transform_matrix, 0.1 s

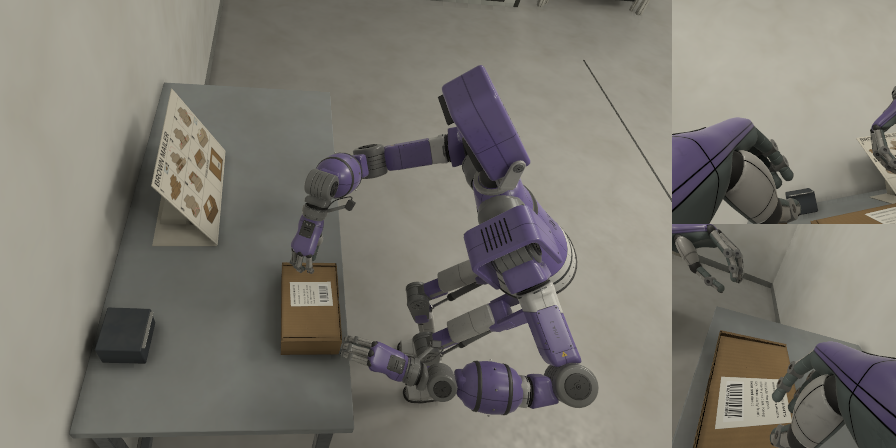R 543 94 938, -10 2 -99, 46 89 -3, 25, tips 10 27 125, 26 66 125, 0 68 129, -13 62 122. L 450 335 947, 72 -49 -49, -61 -12 -78, 20, tips 15 -29 124, 21 -64 125, 4 -65 125, -12 -65 121. Base. Camera 632 872 2054, -11 -63 -77, -99 5 11
right matrix: -0.883 0.458 -0.102 0.543 0.459 0.888 0.018 0.094 0.099 -0.031 -0.995 0.938; gripper: 0.025; thumb: 0.010 0.027 0.125; index: 0.026 0.066 0.125; middle: 0.000 0.068 0.129; ring: -0.013 0.062 0.122
left matrix: -0.325 -0.611 0.722 0.450 -0.862 -0.123 -0.492 0.335 0.390 -0.782 -0.486 0.947; gripper: 0.020; thumb: 0.015 -0.029 0.124; index: 0.021 -0.064 0.125; middle: 0.004 -0.065 0.125; ring: -0.012 -0.065 0.121
base: 0.000 0.000 0.000

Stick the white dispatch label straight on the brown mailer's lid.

right matrix: -0.883 0.456 -0.110 0.523 0.458 0.889 0.016 0.042 0.105 -0.036 -0.994 0.952; gripper: 0.031; thumb: 0.012 0.025 0.124; index: 0.024 0.069 0.125; middle: -0.001 0.073 0.129; ring: -0.013 0.067 0.122
left matrix: -0.325 -0.611 0.722 0.450 -0.862 -0.123 -0.492 0.334 0.389 -0.782 -0.487 0.947; gripper: 0.021; middle: 0.005 -0.065 0.125; ring: -0.013 -0.065 0.121
